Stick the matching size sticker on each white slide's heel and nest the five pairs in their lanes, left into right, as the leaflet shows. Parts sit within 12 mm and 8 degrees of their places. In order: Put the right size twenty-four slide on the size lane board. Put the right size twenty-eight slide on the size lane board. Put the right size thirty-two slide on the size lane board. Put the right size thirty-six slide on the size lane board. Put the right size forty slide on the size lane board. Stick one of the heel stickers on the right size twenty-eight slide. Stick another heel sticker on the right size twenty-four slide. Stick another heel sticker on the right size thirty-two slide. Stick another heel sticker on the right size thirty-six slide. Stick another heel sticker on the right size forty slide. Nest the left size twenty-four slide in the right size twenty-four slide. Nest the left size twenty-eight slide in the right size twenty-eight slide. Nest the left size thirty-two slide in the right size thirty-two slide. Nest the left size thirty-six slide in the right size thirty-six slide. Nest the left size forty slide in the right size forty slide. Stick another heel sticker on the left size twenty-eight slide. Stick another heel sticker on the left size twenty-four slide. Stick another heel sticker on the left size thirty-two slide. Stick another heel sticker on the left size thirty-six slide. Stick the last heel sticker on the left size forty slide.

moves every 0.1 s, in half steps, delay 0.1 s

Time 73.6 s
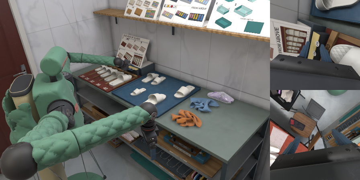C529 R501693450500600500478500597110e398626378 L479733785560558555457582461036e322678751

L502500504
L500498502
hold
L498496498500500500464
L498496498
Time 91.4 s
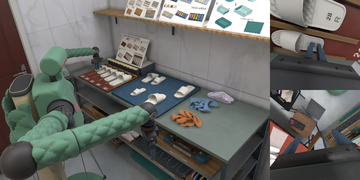C529 R501693450500600500478500597110e399625378 L376753839496600496426495433014e301671744

L496504496500500500505
hold
hold
hold
hold
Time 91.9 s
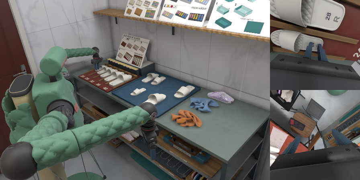C529 R501693450500600500478500597110e399625378 L375753838496600496426495433018e301671744

hold
L500494498
L498486498502500500500
L494484494506500492500
L489486489513500485518
L485490487515500483500
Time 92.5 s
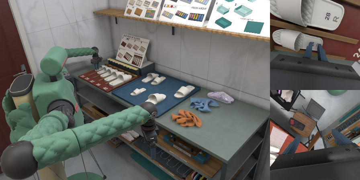C529 R502692450500600500477500597110e399625378 L375752838500600500426500433019e298670743

L489496489515500483522
L494500494
hold
L502506498
L498512498
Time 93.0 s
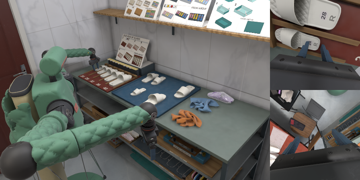C529 R501693450500600500478500597110e399625378 L373752836509599508426512433041e290668738

L498514498e504508502
L498512498e504510502
L498510498
L498510498500500500500
hold
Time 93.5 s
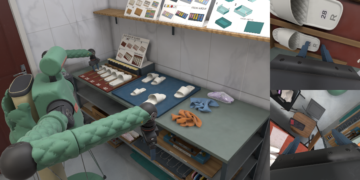C529 R501693450500600500477500597110e399625378 L373754836510599509427513433041e289669738

hold
hold
L498494498
L498476498500500502500
L498444498502500498500
L498414498506500492500e473496484
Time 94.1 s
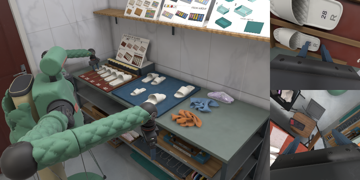C529 R501692450500600500478500597110e399625378 L373751837510599509427514433041e287668737

L508392500513500485500
L524386505521500477495
L559412522532500464500e473514484
L594452536541500454500e486532493
L614480545545500449500e500536502
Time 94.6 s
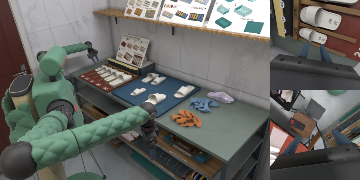C529 R501693449500600500478500597110e399626378 L382727840531590529433543439036e280670732

L616494545545500449500e511532509
L598506538537500458500e523526515
L578514531528502470500e537522524
L556518527517500481500e537516522
L537522524509500490500
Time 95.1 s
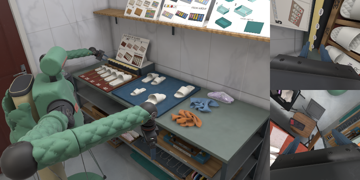C529 R501692450500600500478500597110e399625378 L407728851558562553454578459036e284676736

L519514513
hold
hold
hold
hold
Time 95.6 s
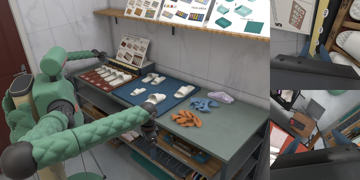C529 R501692450500600500478500597110e398625378 L412731854560558555457582462036e288677738

L500498498
hold
hold
hold
L496496496
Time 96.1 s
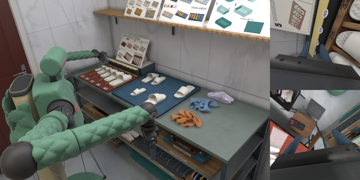C529 R501692450500600500478500597110e399625378 L412731854560558555457582461036e289677738

hold
hold
hold
L506502506
L513508511
L513508509
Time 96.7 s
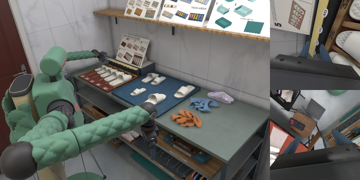C529 R501692450500600500478500597110e399625378 L413732855560558555457582462036e291678739

L508504508
L504500504
L502498500
hold
hold
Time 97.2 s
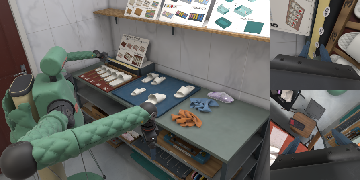C529 R501692450500600500477500597110e398625378 L415734857560558555457582461036e293678740

L500496498500500500465
hold
hold
hold
hold
hold
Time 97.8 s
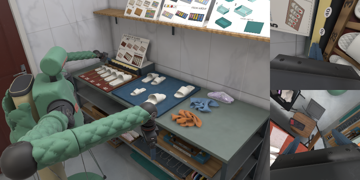C529 R501692450500600500478500597110e398625378 L415734857560558555457582461000e293678741

hold
L498496498
hold
hold
L489468485
L478444469498500500510
